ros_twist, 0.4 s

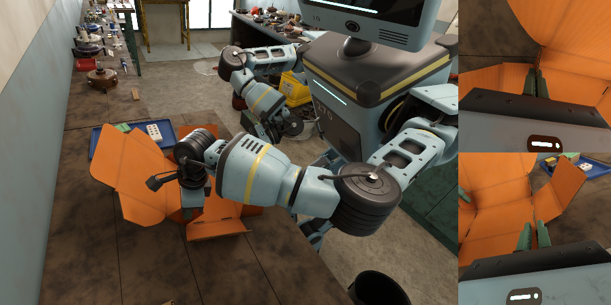R 448 -31 56, 91 -9 -41, -9 -100 1, 13. L 647 186 58, 12 -1 -99, -8 -100 0, 2. Base. Camera 688 560 574, -27 -72 -64, -95 29 7

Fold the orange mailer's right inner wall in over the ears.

right_twist: {linear: {x: 0.007, y: -0.001, z: 0.002}, angular: {x: 0.01, y: 0.09, z: 0.00}}
right_gripper: {position: 0.000}
left_twist: {linear: {x: 0.000, y: 0.000, z: 0.000}, angular: {x: 0.00, y: 0.00, z: 0.00}}
left_gripper: {position: 0.000}
cmd_vel: {linear: {x: 0.000, y: 0.000}, angular: {z: 0.000}}
